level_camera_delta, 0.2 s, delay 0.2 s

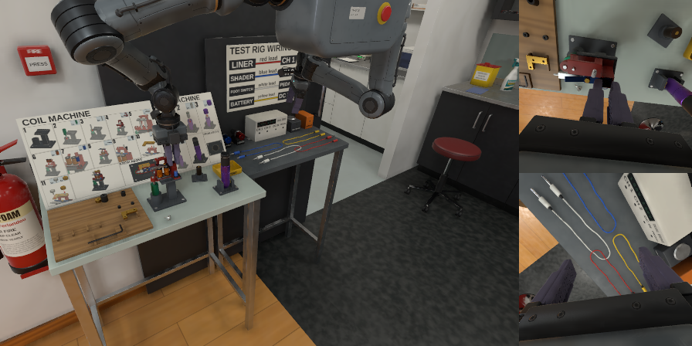R 166 425 1307, -17 98 11, -17 -14 97, 94. L -260 485 868, 0 100 0, 85 0 53, 12. Base. Camera 1523, 2 51 86, 100 -5 0

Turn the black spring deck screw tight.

R500500500 L505501507500404500499 B500500500
